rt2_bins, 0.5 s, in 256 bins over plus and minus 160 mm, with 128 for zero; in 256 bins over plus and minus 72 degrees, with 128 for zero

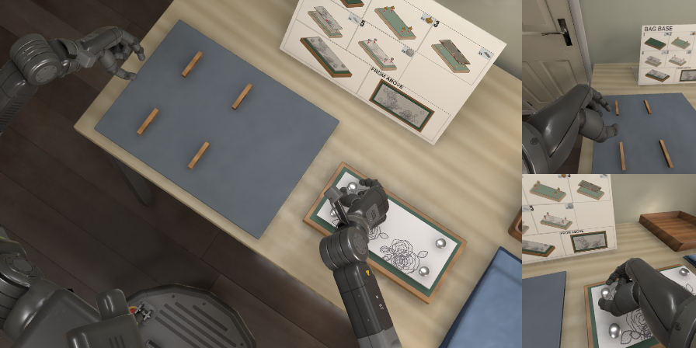R 583 -142 67, 30 49 -82, 85 -53 0, 17, tips 16 24 125, 16 70 126, 6 44 73, -9 39 64, -21 39 58. L 506 358 192, 15 -55 -82, -96 -27 0, 17, tips 15 -25 125, 15 -69 125, 6 -43 74, -10 -40 66, -21 -39 59. Base. Camera 165 -166 1498, 22 14 -97, 57 -82 1

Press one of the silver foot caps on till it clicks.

0 127 127 149 110 123 127 210 128 128 128 127 127 128 128 128 130 128 128 128 128 129 130 128 128 128 128 128 128 210 128 128 128 128 128 128 128 128 128 128 128 128 128 128 128 128 128 128
